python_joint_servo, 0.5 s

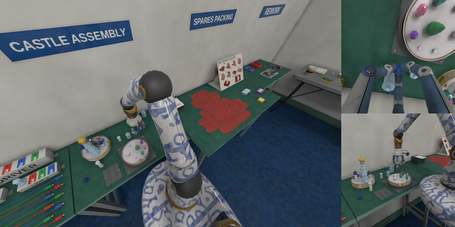R joints 7 30 15 108 -11 44 -61, 504 37 91, 1 0 -100, 27 96 0, 11, tips 0 -12 144, 12 7 145, -12 8 145. Torso joints 515. Base. Camera 6 106 739, 56 -39 -73, -57 -82 0
arm.servo_j([0.124, 0.519, 0.257, 1.878, -0.183, 0.759, -1.062])
arm.gripper.move(0.011)
arm.move_thumb(0.000, -0.012, 0.144)
arm.move_index(0.012, 0.007, 0.145)
arm.move_middle(-0.012, 0.008, 0.145)
torso.move(0.515)
base.move(0.000, 0.000, 0.000)

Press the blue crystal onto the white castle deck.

arm.servo_j([0.055, 0.443, 0.302, 2.045, -0.191, 0.676, -1.027])
arm.gripper.move(0.040)
arm.move_thumb(0.000, 0.020, 0.118)
arm.move_index(-0.028, -0.016, 0.103)
arm.move_middle(0.027, -0.016, 0.104)
